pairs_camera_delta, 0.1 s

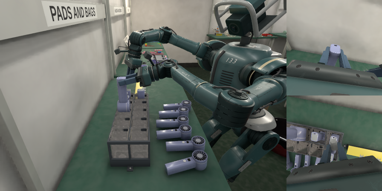R -74 -81 889, -22 91 34, -39 -41 82, 22. L -88 -60 718, -96 23 13, 1 -45 89, 29. Base. Camera 1351, -2 -89 -45

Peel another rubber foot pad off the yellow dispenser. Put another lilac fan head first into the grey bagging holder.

R: position x=+0 y=+0 z=+0 grip=-6 | L: position x=+1 y=+36 z=+17 grip=-9 | base forward=+0 left=+0 turn_left=+0.0
